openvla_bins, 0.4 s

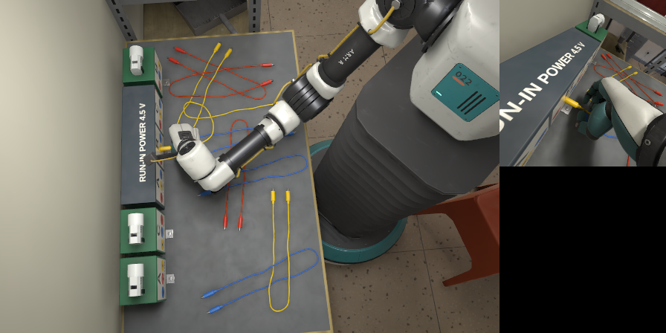R -213 -52 1113, -28 32 91, -18 -94 28, 7, tips 17 31 106, 18 63 108, 6 43 74, -10 40 66, -21 39 60. Base. Camera 1094, 0 -29 -96

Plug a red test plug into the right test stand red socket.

141 91 108 128 128 146 23 128 128 128 128 128 128 128 128 128 128 128 128 128 128 128 128 128 128
